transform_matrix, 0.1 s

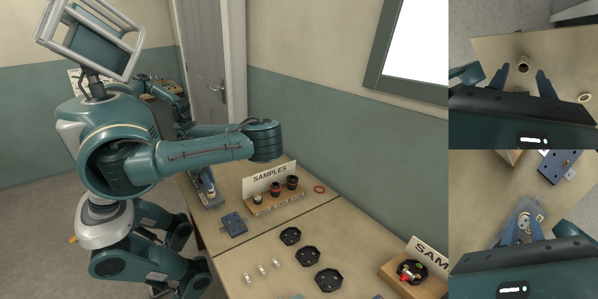R 280 -98 83, 19 -17 -97, -64 -77 1, 25. L 303 245 61, 0 0 -100, 95 -32 0, 56. Base. Camera 103 -684 598, 33 79 -53, 90 -43 -8
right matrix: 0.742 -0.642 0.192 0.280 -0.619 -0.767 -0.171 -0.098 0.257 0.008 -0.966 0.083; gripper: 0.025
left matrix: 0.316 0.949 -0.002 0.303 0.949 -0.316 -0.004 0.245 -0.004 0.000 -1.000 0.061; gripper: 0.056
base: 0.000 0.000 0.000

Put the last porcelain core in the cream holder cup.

right matrix: 0.745 -0.638 0.194 0.280 -0.615 -0.770 -0.170 -0.098 0.258 0.007 -0.966 0.082; gripper: 0.019
